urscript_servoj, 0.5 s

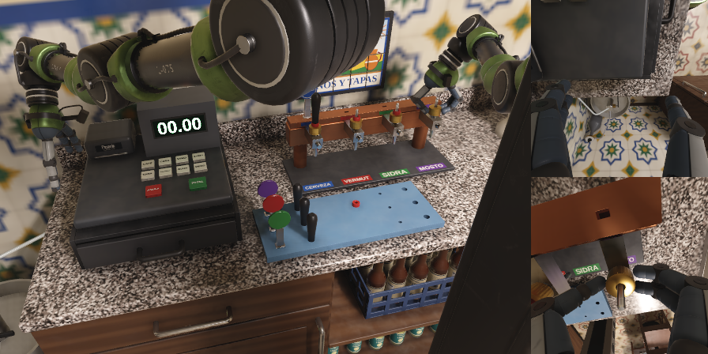R joints 19 42 53 39 -101 84, 682 -359 1076, 0 -1 -100, -14 -99 1, 32, tips 0 -25 129, 12 25 130, -12 24 130. L joints 35 63 24 -29 -116 -48, 580 627 1150, 0 0 -100, -99 12 0, 126, tips 0 75 145, 12 -74 147, -12 -74 147. Torso joints 825. Base. Camera -289 327 1687, 79 -15 -60, -21 -98 -4
servoj([0.3363, 0.7322, 0.9184, 0.6836, -1.7560, 1.4654]) # right
rq_move(190) # right
set_thumb([0.000, -0.025, 0.129]) # right
set_index([0.012, 0.025, 0.130]) # right
set_middle([-0.012, 0.024, 0.130]) # right
servoj([0.6118, 1.0998, 0.4205, -0.4976, -2.0229, -0.8372]) # left
rq_move(0) # left
set_thumb([0.000, 0.075, 0.145]) # left
set_index([0.012, -0.074, 0.147]) # left
set_middle([-0.012, -0.074, 0.147]) # left
set_torso([0.825])
set_base([0.000, 0.000, 0.0000])

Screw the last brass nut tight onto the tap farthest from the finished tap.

servoj([0.3410, 0.6357, 1.0932, 0.6887, -1.5853, 1.7965]) # right
rq_move(233) # right
set_thumb([0.000, -0.013, 0.124]) # right
set_index([0.012, 0.015, 0.128]) # right
set_middle([-0.012, 0.014, 0.127]) # right
servoj([0.6123, 1.0970, 0.4267, -0.4983, -2.0254, -0.8394]) # left
set_base([0.000, 0.000, -0.0001])
